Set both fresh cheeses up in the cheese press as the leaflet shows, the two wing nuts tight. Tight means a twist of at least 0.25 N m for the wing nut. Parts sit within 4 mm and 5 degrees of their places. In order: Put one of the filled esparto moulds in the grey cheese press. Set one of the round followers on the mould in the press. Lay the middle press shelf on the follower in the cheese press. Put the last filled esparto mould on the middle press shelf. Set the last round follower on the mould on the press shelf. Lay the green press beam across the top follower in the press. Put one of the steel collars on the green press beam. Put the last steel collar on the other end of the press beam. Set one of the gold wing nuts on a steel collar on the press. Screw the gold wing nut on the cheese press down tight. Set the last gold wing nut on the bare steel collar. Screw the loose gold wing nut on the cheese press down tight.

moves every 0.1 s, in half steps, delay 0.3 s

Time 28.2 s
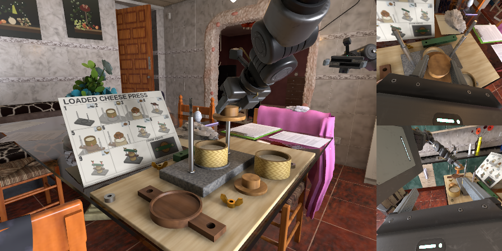C513 R644493466435510425424490565110e745514500 L525530405472559576594500534051e535460295

L525572526e431518587
L503556532e425494598
L484538533e445496580
L482514525500502500500e473498542
L493504509e490498517
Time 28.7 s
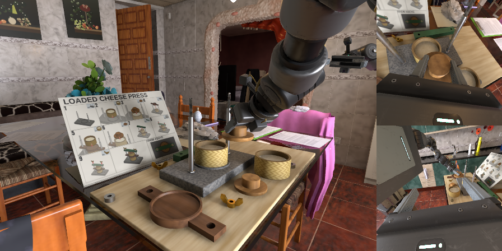C513 R644493466434510425424490565110e745514500 L531546410474559577595500532051e525471307

L501500497500500500500
L502498499
hold
hold
hold
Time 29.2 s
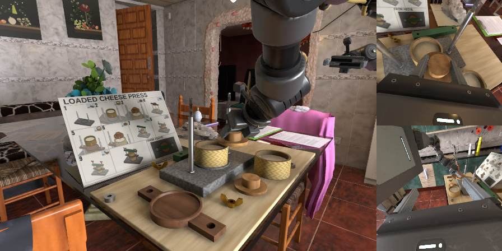C513 R644493466435510425424490565110e745514500 L529548413474559577595500531051e521471313

L489500509
L475504522
L462508534
L456510539
L458508538
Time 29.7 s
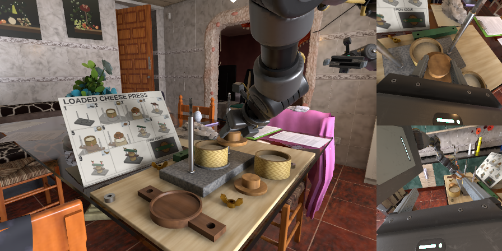C513 R644493466434510425424490565110e745514500 L526548415475559577595500531051e520471314

L462506534
L471504528
L475504524
L481502517
L485502511
